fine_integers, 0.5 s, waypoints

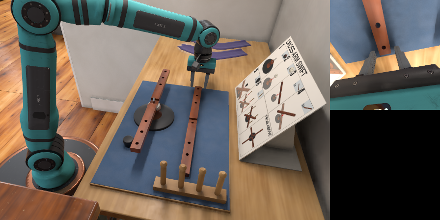R 696 239 47, 0 0 -100, -99 13 0, 46. Camera 597 -616 609, -4 77 -64, 100 7 2
69636,23940,4721,20699,-23623,-53,4586

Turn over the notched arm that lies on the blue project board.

69701,24004,2652,20705,-23631,-58,4586
